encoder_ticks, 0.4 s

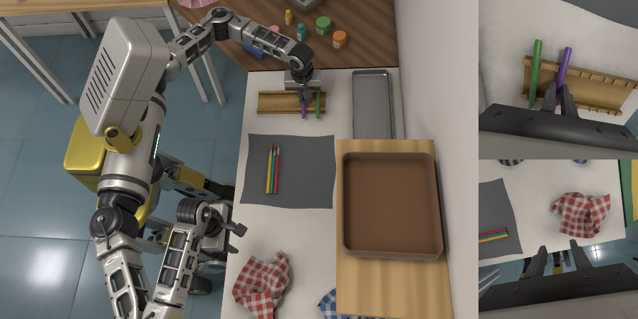R joints 99 64 -82 143 91 -94 80, 316 -201 161, 26 0 -97, 0 -100 0, 45. L joints 71 58 -75 91 80 -89 -59, 472 330 31, 0 0 -100, -100 1 0, 11. Torso joints 326. Base. Camera 549 -502 1222, -20 44 -88, 98 10 -17
3177,2773,1115,3677,3081,984,2953,45,2854,2707,1199,3083,2957,1035,1382,11,326,0,0,2048

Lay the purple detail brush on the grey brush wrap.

3177,2773,1115,3677,3081,984,2952,45,2858,2708,1201,3085,2959,1029,1383,8,326,0,0,2048
